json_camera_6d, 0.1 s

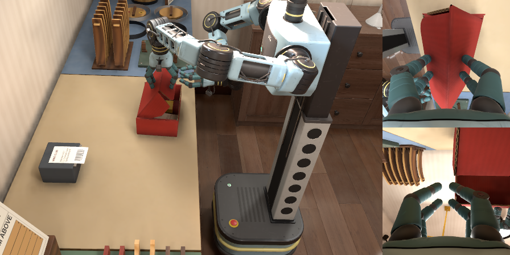R -33 -217 1558, -99 -9 7, -11 66 -75, 12, tips 18 -15 131, 19 13 130, -19 12 129, -19 -16 130. L -108 -167 1401, 0 75 66, -100 -3 3, 54, tips 19 35 131, 19 -35 131, -19 -35 131, -19 35 131. Base. Camera 1803, 5 -75 -66
{"right": {"position": [-0.033, -0.217, 1.558], "rotation": [-0.025, 0.749, 0.662, -0.115, 0.656, -0.746], "gripper": 0.012, "thumb": [0.018, -0.015, 0.131], "index": [0.019, 0.013, 0.130], "middle": [-0.019, 0.012, 0.129], "ring": [-0.019, -0.016, 0.130]}, "left": {"position": [-0.108, -0.167, 1.401], "rotation": [-0.041, 0.657, -0.753, -0.999, -0.027, 0.030], "gripper": 0.054, "thumb": [0.019, 0.035, 0.131], "index": [0.019, -0.035, 0.131], "middle": [-0.019, -0.035, 0.131], "ring": [-0.019, 0.035, 0.131]}, "base": [0.000, 0.000, 0.000]}

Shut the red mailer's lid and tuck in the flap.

{"right": {"position": [-0.039, -0.253, 1.596], "rotation": [0.071, 0.763, 0.643, -0.251, 0.637, -0.729], "gripper": 0.033, "thumb": [0.018, -0.025, 0.131], "index": [0.019, 0.024, 0.130], "middle": [-0.019, 0.024, 0.130], "ring": [-0.019, -0.025, 0.131]}, "left": {"position": [-0.109, -0.166, 1.402], "rotation": [-0.040, 0.656, -0.754, -0.999, -0.029, 0.028], "gripper": 0.051, "thumb": [0.019, 0.035, 0.131], "index": [0.019, -0.032, 0.131], "middle": [-0.019, -0.031, 0.130], "ring": [-0.019, 0.034, 0.131]}, "base": [0.000, 0.000, 0.000]}
